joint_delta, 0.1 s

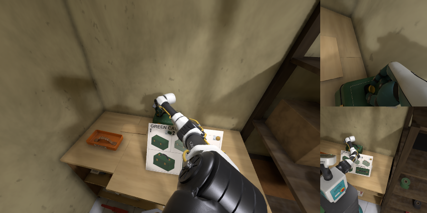R joints 26 49 55 46 -54 -6, 476 -662 945, 1 0 -100, 94 -35 0, 8, tips 15 30 125, 16 63 125, 6 43 75, -10 40 66, -21 40 59. Torso joints 451. Base. Head -54 37. Camera 42 -77 1568, 47 -65 -60, -81 -58 0

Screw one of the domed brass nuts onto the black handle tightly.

R478483535390496676492t501511496i501490496m500500498r500500498l501500497 B500500500
